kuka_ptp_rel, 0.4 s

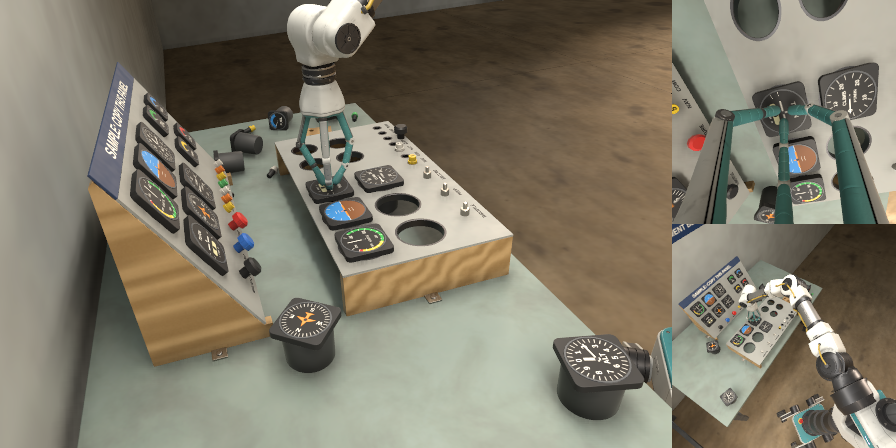R joints 43 98 -88 69 116 -51 -118, 174 -847 908, 0 0 -100, 17 99 0, 13, tips 0 -13 200, 11 7 200, -11 6 200. Torso joints 511. Base. Camera 1049 -498 1392, -79 -31 -53, -32 94 -8

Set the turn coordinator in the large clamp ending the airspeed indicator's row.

PTP_REL {A1 0.63, A2 4.20, A3 3.79, A4 12.63, A5 -8.53, A6 -0.99, A7 13.36}
GRIP(24.7)
SET_thumb({thumb_x 0.0, thumb_y -6.0, thumb_z 0.4})
SET_index({index_x 6.1, index_y 3.5, index_z 0.0})
SET_middle({middle_x -5.8, middle_y 3.0, middle_z -0.1})
SET_torso({t1 -1.7})
